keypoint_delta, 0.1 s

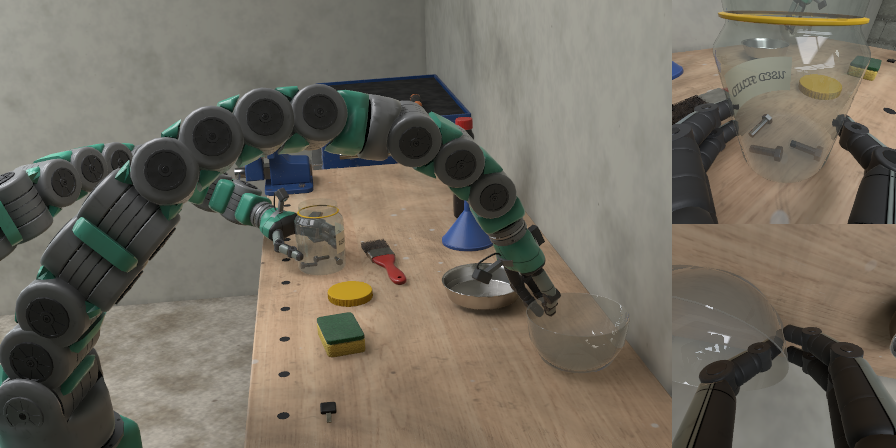R 297 620 1238, 41 90 11, -38 7 92, 0, tips 0 -9 145, 12 6 146, -12 7 146. L -83 646 1625, 71 22 -67, -69 0 -73, 89, tips 0 56 145, 12 -50 146, -12 -50 146. Camera 1570, -2 35 94, 100 7 0

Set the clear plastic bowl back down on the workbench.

R500500500502499496498499504t500498500i500502500m500503500 L500500500510499511490499489t500472499i500520499m500517499
